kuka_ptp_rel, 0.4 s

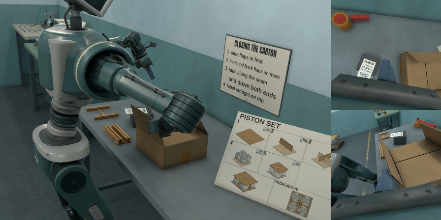R joints 72 76 -111 132 -49 22 -83, 279 -115 191, 4 87 -49, 100 -5 0, 0. L joints 57 62 -51 124 -118 84 44, 471 248 284, 48 -9 -87, -18 -98 0, 0. Torso joints 449. Base. Camera -314 -1158 733, 49 79 -36, 86 -51 5

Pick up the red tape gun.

R: PTP_REL {A1 15.71, A2 -7.72, A3 -9.16, A4 -2.01, A5 -24.21, A6 -4.82, A7 37.54}
R: GRIP(0.3)
L: GRIP(0.1)
